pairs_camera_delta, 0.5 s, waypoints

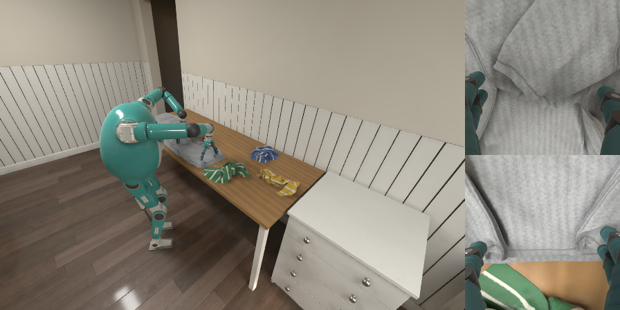R -184 4 1539, -5 85 52, 70 -34 62, 126, tips 0 -75 145, 12 74 146, -12 74 146. L -429 -140 1748, -4 85 52, 70 -35 62, 126, tips 0 75 145, 12 -74 146, -12 -74 146. Base. Camera 1666, 5 -85 -52

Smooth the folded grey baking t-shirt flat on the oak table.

R: position x=-1 y=+20 z=+13 rotation rx=+0.0 ry=+0.0 rz=-0.1 grip=-1 thumb thumb_x=+0 thumb_y=+0 thumb_z=+0 index index_x=+0 index_y=+0 index_z=+0 middle middle_x=+0 middle_y=-1 middle_z=+0 | L: position x=-1 y=+19 z=+12 rotation rx=+0.0 ry=+0.0 rz=+0.0 thumb thumb_x=+0 thumb_y=+0 thumb_z=+0 index index_x=+0 index_y=+0 index_z=+0 middle middle_x=+0 middle_y=+0 middle_z=+0 | base forward=+0 left=+0 turn_left=+0.0
